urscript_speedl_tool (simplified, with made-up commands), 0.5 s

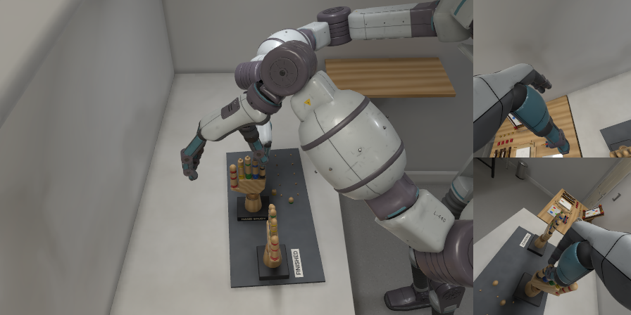R 27 961 985, -1 100 -1, -2 -1 -100, 0, tips 22 43 153, 24 71 155, 9 55 78. L -52 645 655, 0 100 0, 99 0 13, 119, tips 22 14 152, 30 -130 154, 6 -130 154. Base. Camera 1215, -4 69 72, 100 5 0

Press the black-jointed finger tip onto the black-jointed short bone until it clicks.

right: speedl(in_tool([0.000, -0.002, 0.000, -0.01, -0.02, 0.00]), a=5)
right: rq_move(252)
right: set_thumb([-0.005, -0.040, 0.013])
right: set_index([-0.006, 0.042, 0.015])
right: set_middle([0.000, 0.000, 0.000])
left: speedl(in_tool([0.000, 0.000, 0.000, 0.00, 0.00, 0.00]), a=5)
left: rq_move(0)
left: set_thumb([0.000, 0.000, 0.000])
left: set_index([0.000, 0.000, 0.000])
left: set_middle([0.000, 0.000, 0.000])
set_base([0.000, 0.000, 0.000])
